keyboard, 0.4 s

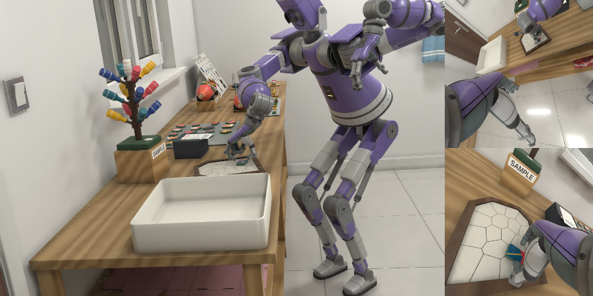R 15 538 1717, 9 100 -3, -93 9 36, 26, tips 16 18 107, 17 74 108, 6 43 73, -10 40 66. L 457 276 1630, 33 94 -2, 89 -30 34, 96, tips 15 12 123, 21 -106 124, 4 -106 125, -12 -107 122. Base. Camera 560, -3 27 96, 99 11 0

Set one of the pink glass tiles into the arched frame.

R> a26 r46 w23 q8
